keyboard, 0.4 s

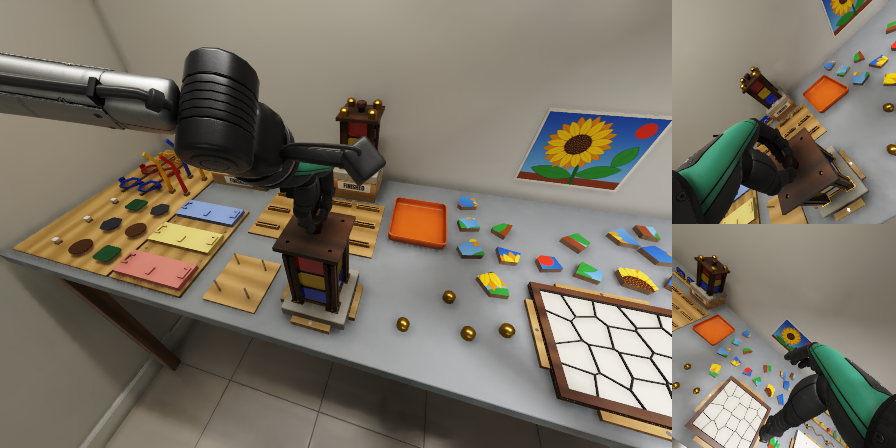R 410 44 188, 0 100 1, 16 -1 99, 96, tips 15 -12 123, 21 106 124, 4 106 125, -13 107 122, -28 104 102. L -39 260 293, -3 100 6, -34 5 -94, 14, tips 15 -32 124, 23 -62 125, 5 -60 125, -10 -42 56, -22 -42 51. Base. Head 9 33. Camera 462, -2 68 73, 100 3 0

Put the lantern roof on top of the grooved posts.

L> f10 x14 thumb -1 1 0
